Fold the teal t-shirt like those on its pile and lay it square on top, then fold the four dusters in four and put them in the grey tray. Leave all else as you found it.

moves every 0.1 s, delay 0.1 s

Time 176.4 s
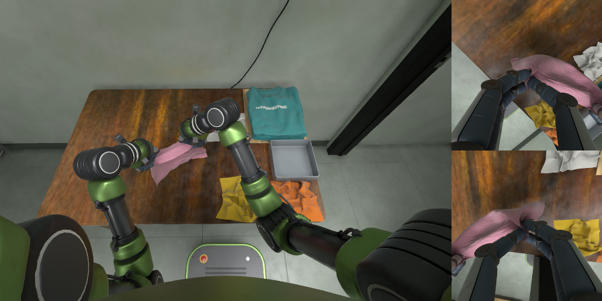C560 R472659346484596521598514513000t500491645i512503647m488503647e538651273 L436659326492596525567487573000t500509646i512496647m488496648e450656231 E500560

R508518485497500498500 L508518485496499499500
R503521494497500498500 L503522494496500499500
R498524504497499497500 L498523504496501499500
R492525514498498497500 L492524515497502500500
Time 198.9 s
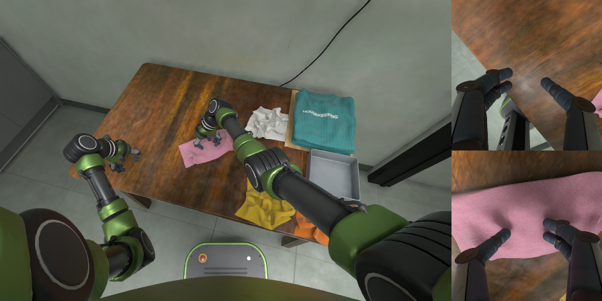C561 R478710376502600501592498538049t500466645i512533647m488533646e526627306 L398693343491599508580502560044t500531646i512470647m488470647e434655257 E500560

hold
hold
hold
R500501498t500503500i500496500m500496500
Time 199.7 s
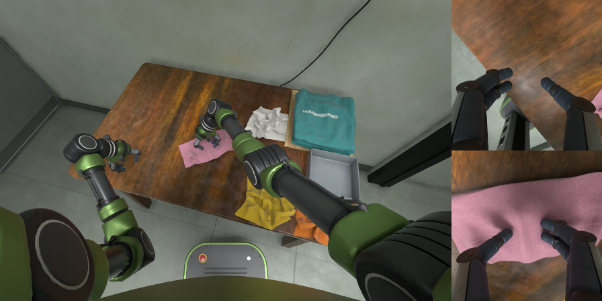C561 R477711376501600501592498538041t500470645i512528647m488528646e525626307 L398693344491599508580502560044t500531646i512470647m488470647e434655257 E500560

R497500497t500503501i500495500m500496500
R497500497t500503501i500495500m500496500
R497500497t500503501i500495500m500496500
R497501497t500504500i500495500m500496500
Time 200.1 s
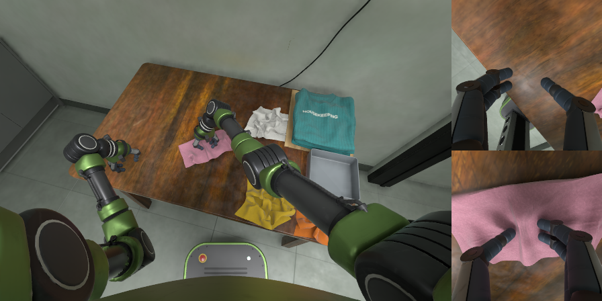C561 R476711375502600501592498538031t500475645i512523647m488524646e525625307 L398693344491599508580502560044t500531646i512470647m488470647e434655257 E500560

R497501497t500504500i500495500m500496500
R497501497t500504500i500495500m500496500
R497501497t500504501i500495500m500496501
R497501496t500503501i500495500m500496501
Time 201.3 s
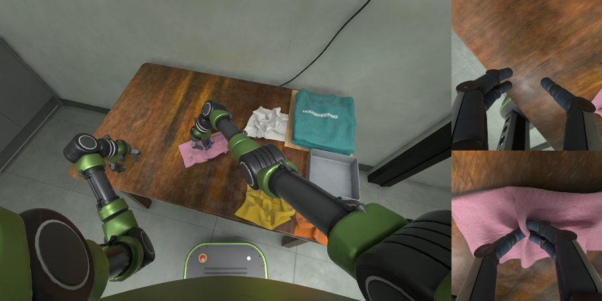C561 R472711374502600501592498538000t500491646i512507647m488509647e523625307 L398693344491599508580502560044t500531646i512470647m488470647e434655257 E500560

Rt500506500i500493499m500493499
Rt500500499m500494499
Rt500503499i500496499m500497499
Rt500508497i500493497m500494497
Rt500513495i500490496m500491496
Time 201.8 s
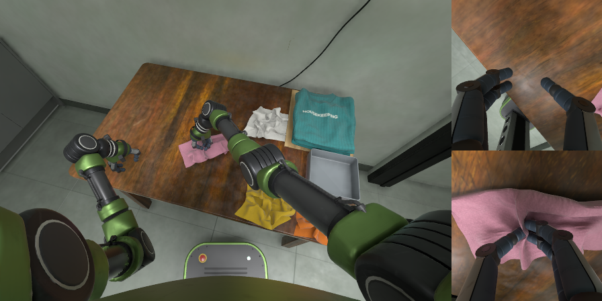C561 R472711374502600501592498538000t500491646i512505648m488506647e523625307 L398693344491599508580502560044t500531646i512470647m488470647e434655257 E500560

Rt500514494i500489495m500489495
hold
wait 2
R503502498t500509496i500493496m500494497
R504501498t500493499i500508499m500509499
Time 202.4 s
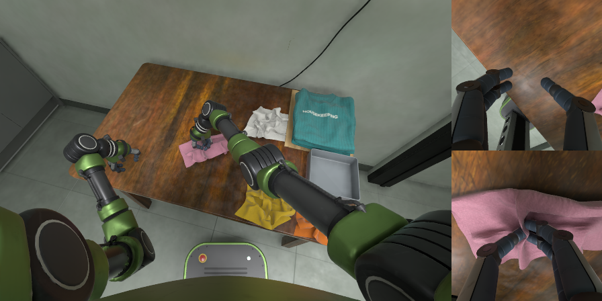C561 R472711374502600501592498538000t500492646i512505648m488505647e523625307 L398693344491599508580502560044t500531646i512470647m488470647e434655257 E500560

R505501499t500478500i500520499m500521500
R506501500t500474500i500521500m500522500
R506500500t500473500i500527499m500523500
R506501500t500479499i500516499m500517499
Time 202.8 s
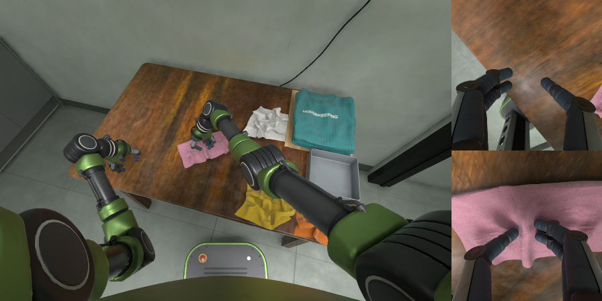C561 R473711374502600501592498538031t500475645i512522647m488523647e523625306 L398693344491599508580502560044t500531646i512470647m488470647e434655257 E500560

R505501500t500485499i500508500m500508500
R505500500t500490499m500502500
R505500500t500501501i500498500m500497500
R505500500t500510500i500495499m500494499
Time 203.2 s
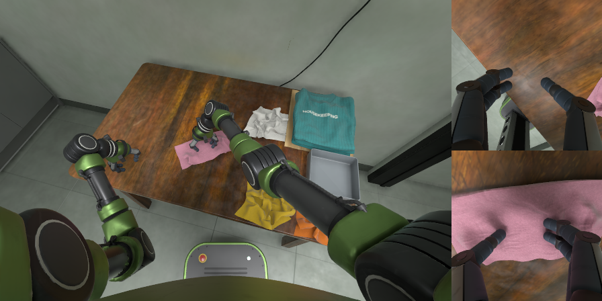C561 R474711374502600501592498538058t500458644i512533646m488533646e524626307 L398693343491599508580502560044t500531646i512470647m488470647e434655257 E500560

R505500500t500516500i500493499m500492499
R506500500t500515499i500493499m500492499
R506500500t500510499i500494499m500494499
R506500501t500505500i500496500m500496500
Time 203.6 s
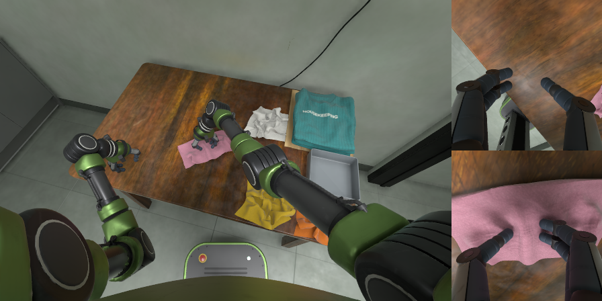C561 R476711375502600501592498538037t500472644i512526645m488525645e525626307 L398693344491599508580502560044t500531646i512470647m488470647e434655257 E500560

R505499501
R505499501t500500501i500499501
R505499500
R505500500t500499501m500500501
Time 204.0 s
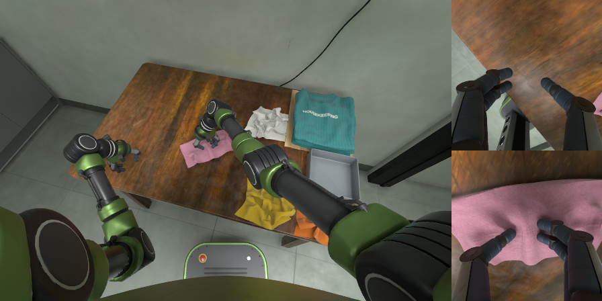C561 R477711375502600501592498538031t500475644i512524646m488522645e525626307 L398693343491599508580502560044t500531646i512470647m488470647e434655257 E500560

hold
R503500499
hold
hold
hold
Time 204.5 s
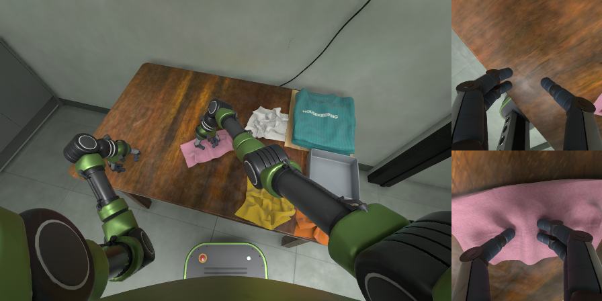C561 R478711376502600501592498538033t500473645i512524646m488523646e526626307 L398693344491599508580502560044t500531646i512470647m488470647e434655257 E500560

R502494499t500499500i500501500m500501500
R502487499i500502500m500502500
R505480500t500498500i500504500m500505500
R509476501
R519477505500501500500
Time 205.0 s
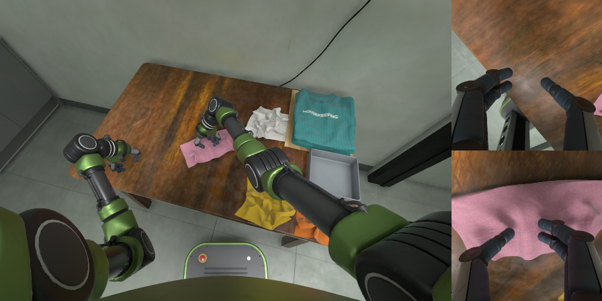C560 R481705377502600501592498539038t500472645i512527646m488526646e530627306 L400691344491599508580502560044t500531646i512470647m488470647e438654258 E500560

R529479509500502500500
R537485513500503500500
R542489515500504500500
R542494515500504500500
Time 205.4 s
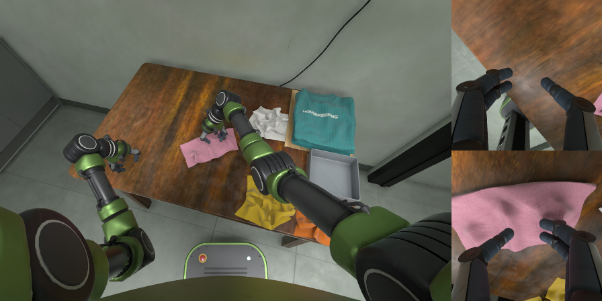C561 R487702379502600501593498536039t500471645i512527646m488527646e531630304 L398693343491599508580502560044t500531646i512470647m488470647e434655257 E500560

R541497514500504500500
R539500513500503500500
R537502512500503500500
R532504511
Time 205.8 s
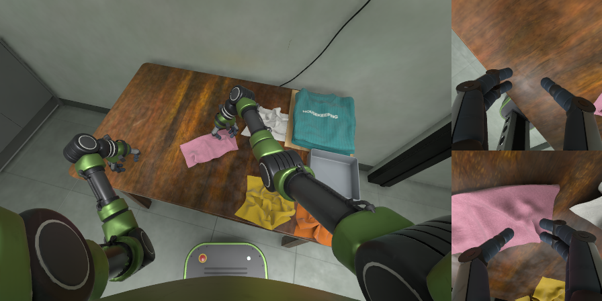C561 R501701384502600501595498532039t500471645i512527646m488528646e537630306 L398693343491599508580502560044t500531646i512470647m488470647e434655257 E500560

R526504509500502500500
R516503505
R508501502
hold
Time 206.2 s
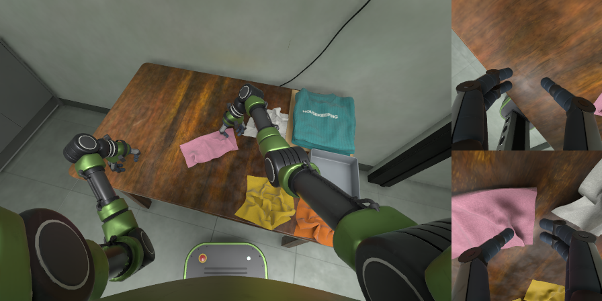C561 R507702387501600501595498530039t500471645i512528646m488528646e540629308 L398693343491599508580502560044t500531646i512470647m488470647e434655257 E500560

hold
hold
R497501496500502500500
R493504493500504500500
R490508489500506500500
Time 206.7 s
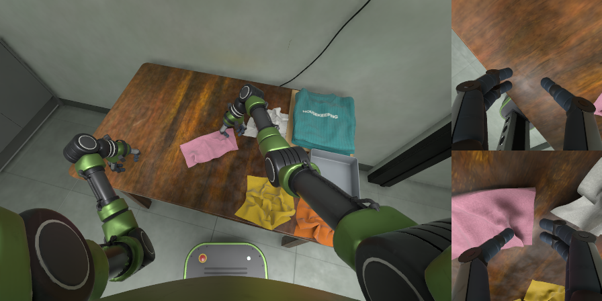C561 R507703386502600501596498530039t500471645i512528646m488528646e540629308 L398693343491599508580502560044t500531646i512470647m488470647e434655257 E500560

R489511489500506500500
R491515491
R495518494
R498518497
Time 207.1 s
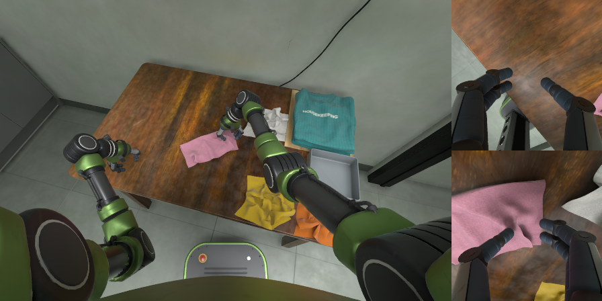C561 R503707384502600500597498524039t500471645i512528646m488528646e539632305 L398693343491599508580502560044t500531646i512470647m488470647e434655257 E500560

R500515498
R501510499
hold
hold
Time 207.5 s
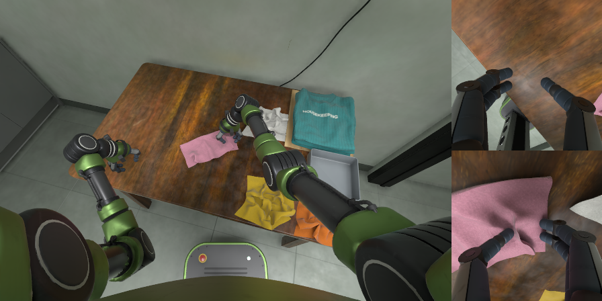C561 R503711383502600500597498524039t500472645i512528646m488528646e538630306 L398693343491599508580502560044t500531646i512470647m488470647e434655257 E500560

Rt500499501i500500501
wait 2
R499501498t500503501i500496500m500496500
R498501498t500504500i500494499m500495500
R497501498t500505500i500494500
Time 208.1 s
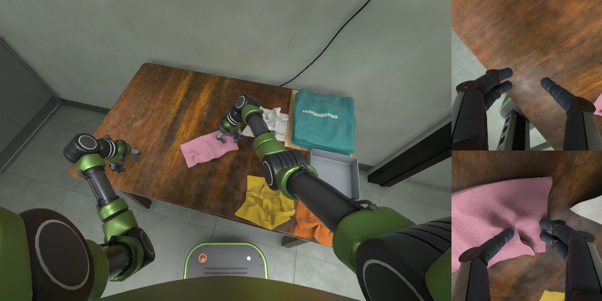C561 R503711384501600500597499524037t500473645i512526647m488526646e538630307 L398693344491599508580502560044t500531646i512470647m488470647e434655257 E500560

R497502498t500505500i500495500m500495500
R497501497t500504500i500495500m500495500
R497501497t500504500i500495500
R497501497t500504500i500495500m500495500
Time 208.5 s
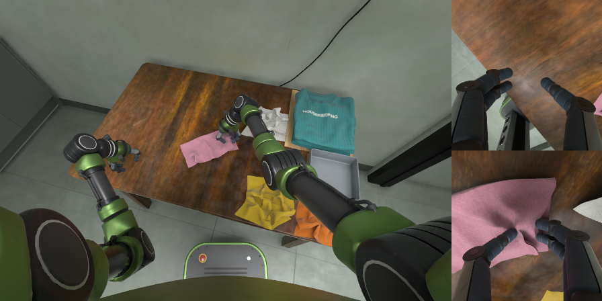C561 R502711383501600500597499524026t500478645i512521647m488521646e538630307 L398693344491599508580502560044t500531646i512470647m488470647e434655257 E500560

R496501497t500504500i500495500m500495500
R496501497t500504501i500495500
R496501497t500503501i500495500m500495500
R496501497t500503501i500495500m500495500
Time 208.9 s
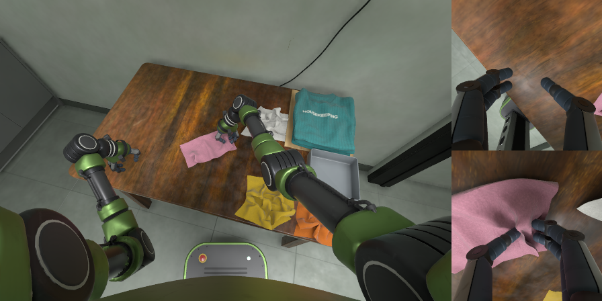C561 R500711383501600500597498524015t500483645i512515647m488516646e537630306 L398693344491599508580502560044t500531646i512470647m488470647e434655257 E500560

R496501497t500504500i500495500m500495500
R496501497t500504500i500495500m500495500
R497501497t500504501i500495500m500495500
Rt500504501i500494500m500495500
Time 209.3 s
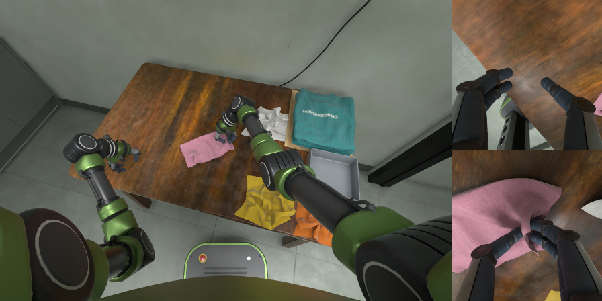C561 R499711383502600500597498524005t500488645i512509647m488511647e536630306 L398693344491599508580502560044t500531646i512470647m488470647e434655257 E500560

Rt500504501i500494500m500495500
R500502498t500505500i500494500m500494500
Rt500501499i500492498m500493499
Rt500501499i500497498m500492499
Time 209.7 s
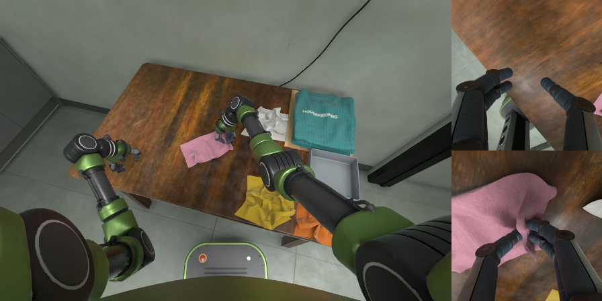C561 R498711383502600501597498524001t500491647i512508648m488509648e536630306 L398693344491599508580502560044t500531646i512470647m488470647e434655257 E500560

Rt500507497i500493497m500494497
Rt500512496i500491496m500492496
Rt500515494i500487495m500491495
hold
hold
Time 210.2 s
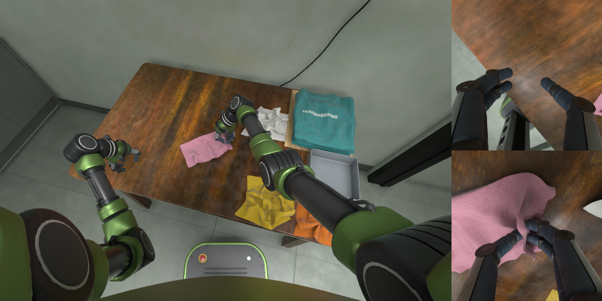C561 R498711383502600501597498524000t500491646i512507648m488507647e536630307 L398693344491599508580502560044t500531646i512470647m488470647e434655257 E500560

hold
R500498497501500499500
R499494496
R497488495502499498500
R495481494503499498500
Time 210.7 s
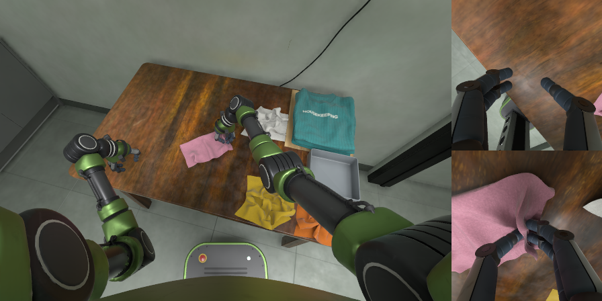C561 R498710382503600501597497524000t500491646i512507648m488507647e536632304 L398693344491599508580502560044t500531646i512470647m488470647e434655257 E500560

R493476492504498497500
R490474491505498496500
R486473490505497495500
R483474490505496494500
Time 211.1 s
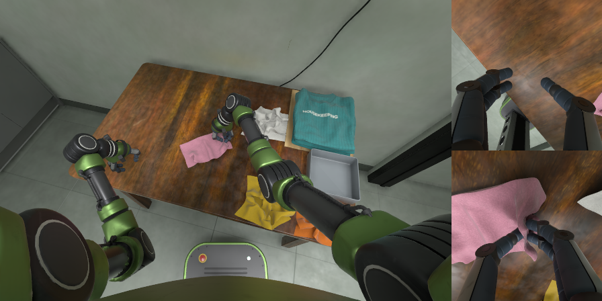C561 R495702380507600506596492526000t500491646i512507648m488507647e535636299 L398693343491599508580502560044t500531646i512470647m488470647e434655257 E500560

R479476489505496493500
R477480488505495493500
R475484487505496493500
R473487487506496493500
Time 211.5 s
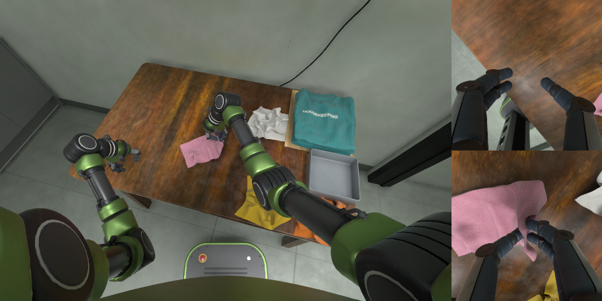C561 R489696377513599512594484529000t500491646i512507648m488507647e532637296 L398693343491599508580502560044t500531646i512470647m488470647e434655257 E500560

R472490486506496493500
R471493486506496494500
R471496486506496494500
R471499486506496495500
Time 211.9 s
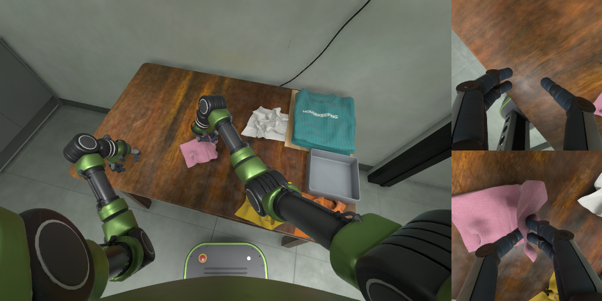C561 R480693373519596518591475532000t500491646i512507648m488507647e527638293 L398693343491599508580502560044t500531646i512470647m488470647e434655257 E500560

R471504485506496495500
R472508485506496495500
R473511486506496495500
R474513487507496495500
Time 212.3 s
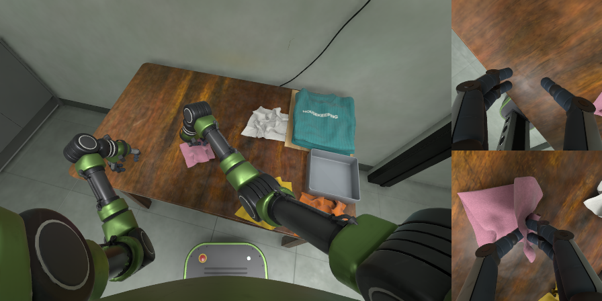C561 R471695369524594525588468534000t500491646i512507648m488507647e522638290 L398693344491599508580502560044t500531646i512470647m488470647e434655257 E500560

R476516488506496496500
R479518489506496496500i500487494
R482520490505496497500
R486519492504496497500
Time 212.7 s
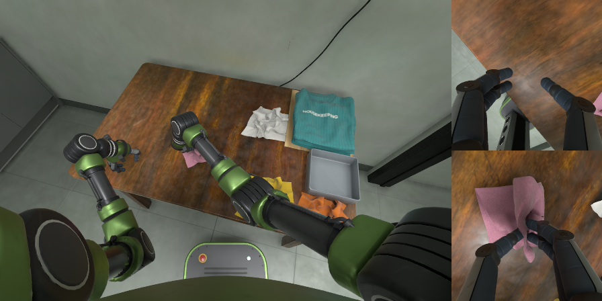C560 R465700367528590533584460536000t500491646i512507648m488507647e520636289 L400691344491599508580502560044t500531646i512470647m488470647e438654258 E500560

R489517494503497498500
R492514495503498498500
hold
R498505497501499500500
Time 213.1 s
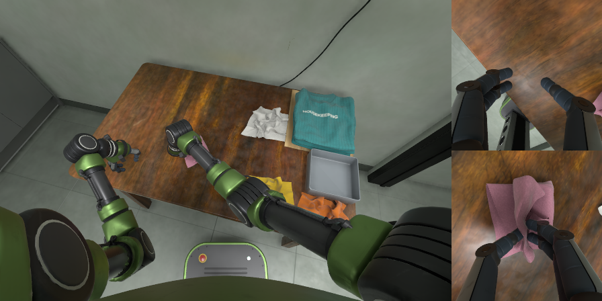C560 R462705365529588537582457537000t500491646i512507648m488507647e518635288 L400691344491599508580502560044t500531646i512470647m488470647e438654258 E500560

hold
R501500499
hold
hold
R500499499499500501500t500511495i500490495m500492496
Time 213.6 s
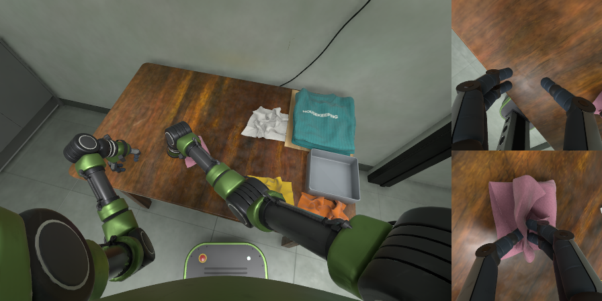C560 R461705365529588537582457538000t500491646i512507648m488507647e518635288 L400691344491599508580502560044t500531646i512470647m488470647e438654258 E500560

R499499498499500502500t500501497i500500497m500502498
R497499498498499504500t500489499i500512498m500512499
R496499497497499505500t500485500i500515499m500515500
R496499497497499506500t500485501i500515500m500514501
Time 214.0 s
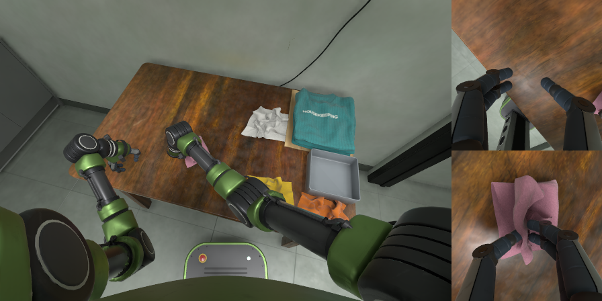C560 R461705365526589536583460539008t500486645i512512646m488512646e518636288 L400691344491599508580502560044t500531646i512470647m488470647e438654258 E500560

R496499497497499506500t500492500
R496500497497498506500t500498500i500504500
R495500497497498506500i500501500
R495500497497498506500
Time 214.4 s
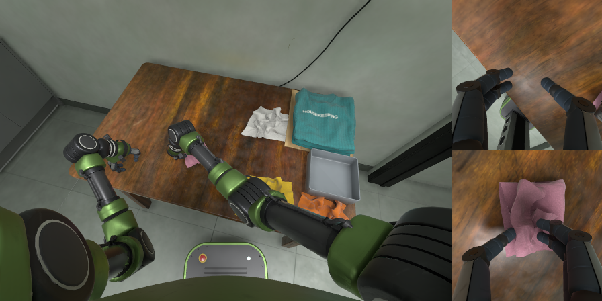C560 R459705364520592533585467541030t500476645i512523646m488523647e519636288 L400691344491599508580502560044t500531646i512470647m488470647e438654258 E500560

R495499497497499506500
R496499497497499506500
R497499498497499505500
hold
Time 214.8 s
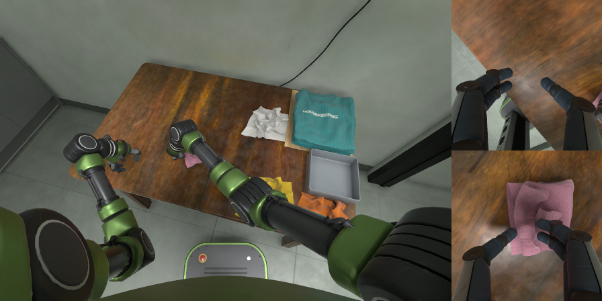C560 R457705364514594530586473544030t500476645i512523646m488523647e520636289 L400691344491599508580502560044t500531646i512470647m488470647e438654258 E500560

hold
hold
hold
R501500499499500503500
R501501500497500505500
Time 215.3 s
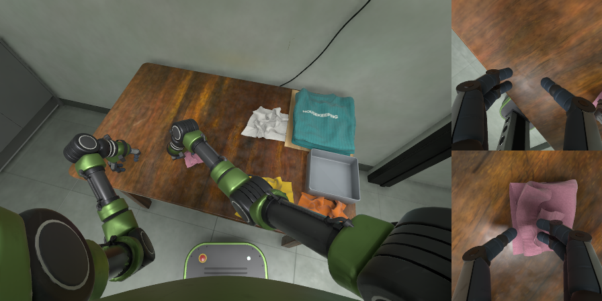C560 R456706363511595529586476545030t500476645i512523646m488523647e520636289 L400691344491599508580502560044t500531646i512470647m488470647e438654258 E500560

R502503501495500509500
R502504501494500511500
R501503501494500511500
R499502500495501510500
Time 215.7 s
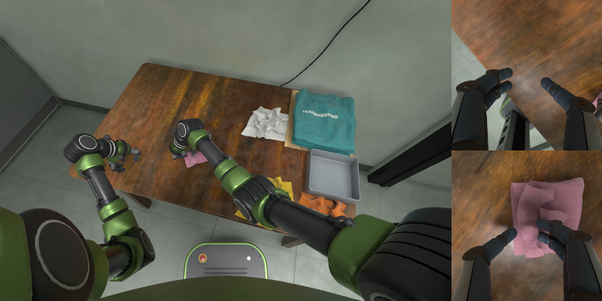C560 R456707364502597523588488546030t500476645i512523646m488523647e523636291 L400691344491599508580502560044t500531646i512470647m488470647e438654258 E500560

R494500498496502509500
R490500496496502508500
R485500494497502506500
R482499494498502504500
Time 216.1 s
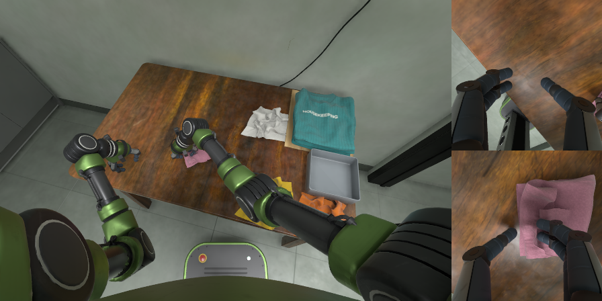C561 R452709362494598519590497544030t500476645i512523646m488523647e520637290 L398693343491599508580502560044t500531646i512470647m488470647e434655257 E500560

R480499493
R480499493
R480499492500500501500
R480499492
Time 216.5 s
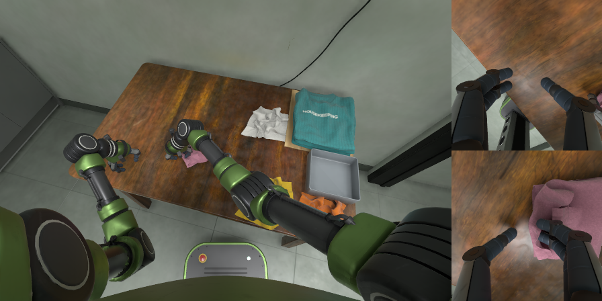C560 R447707361492598518590499543030t500476645i512523646m488523647e520634292 L400691344491599508580502560044t500531646i512470647m488470647e438654258 E500560

R483498493
R487497494
R491492496
R494486497
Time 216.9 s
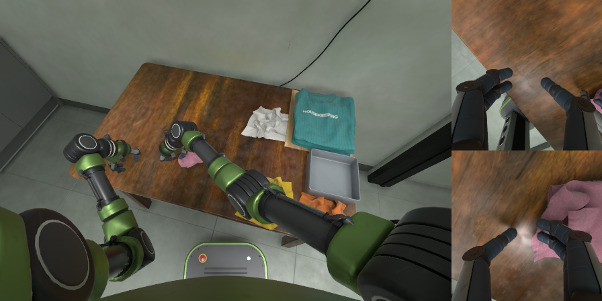C560 R442707360492598518590500543030t500476645i512523646m488523647e517632292 L400691344491599508580502560044t500531646i512470647m488470647e438654258 E500560

R496479498
R497474498
R499474498
R500477498
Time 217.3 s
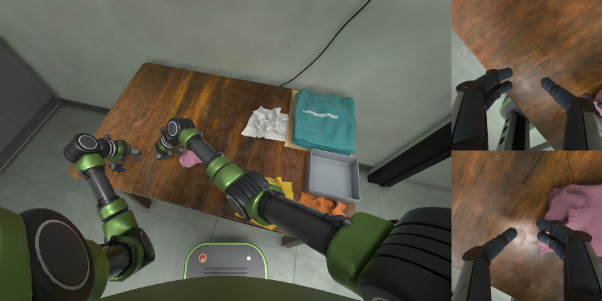C560 R441701359491598518590500543030t500476645i512523646m488523647e517633292 L400691344491599508580502560044t500531646i512470647m488470647e438654258 E500560

R501485498
hold
hold
hold
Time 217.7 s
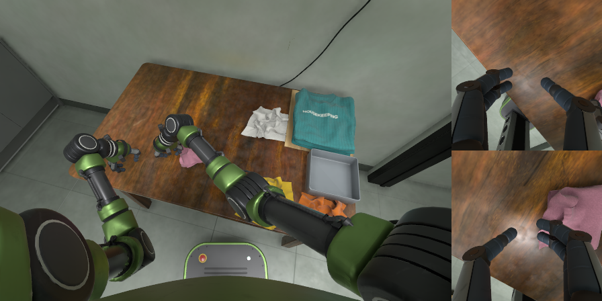C560 R440696359491598518590500543030t500476645i512523646m488523647e517633291 L400691344491599508580502560044t500531646i512470647m488470647e438654258 E500560

hold
R505499501
R510499503
R517499506499500500500
R522499508498501500500
R527499510497501500500
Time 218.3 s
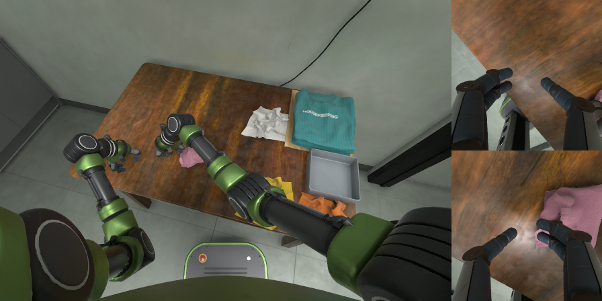C560 R443696360492598518590500543030t500476645i512523646m488523647e519634291 L400691344491599508580502560044t500531646i512470647m488470647e438654258 E500560

R531499512497501500500
R533500513497500500500
R534500513496500500500
R534500512496501500500
